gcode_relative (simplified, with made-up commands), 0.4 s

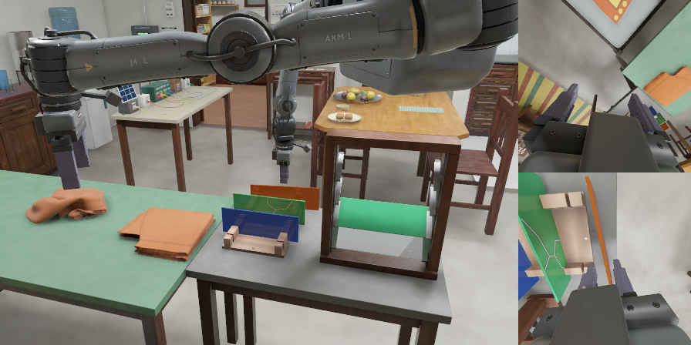R 87 -577 891, 0 0 -100, -38 -92 -1, 32. L 667 16 1233, 0 0 -100, 0 -100 0, 94. Base. Camera 476 779 1527, -19 -90 -40, -98 22 -2

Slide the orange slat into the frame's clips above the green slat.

T1 G91 G1 X-0.3 Y-0.5 Z-2.1
